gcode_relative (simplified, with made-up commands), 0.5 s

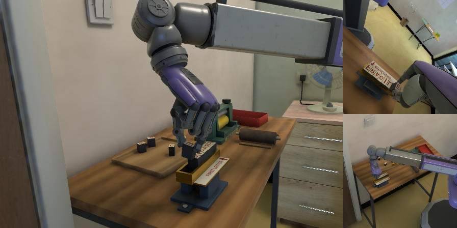R 735 51 117, 21 -6 -98, -59 79 -18, 1, tips 17 32 122, 16 63 122, 7 32 70, -8 29 64, -17 31 56. Base. Camera 915 475 285, -32 -92 -24, -94 34 -4

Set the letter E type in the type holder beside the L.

G91 G1 X-0.6 Y2.4 Z-8.9 A0.0 B0.4 C1.3 S0.0
